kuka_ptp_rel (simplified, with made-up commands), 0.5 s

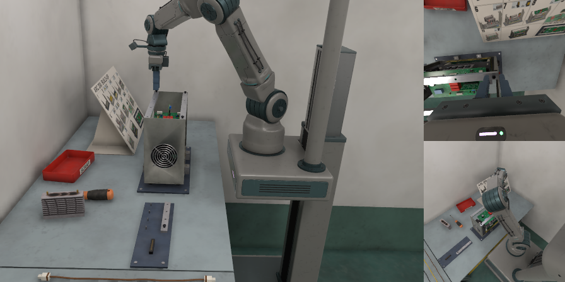R joints 145 -32 100 109 34 68 -57, 451 -186 272, 1 0 -100, 0 -100 0, 22. Torso joints 504. Base. Camera 320 1250 639, -6 -92 -38, -100 4 6

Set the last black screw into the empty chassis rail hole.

PTP_REL {A1 -0.38, A2 0.32, A3 -0.55, A4 -0.51, A5 -0.46, A6 0.70, A7 0.34}
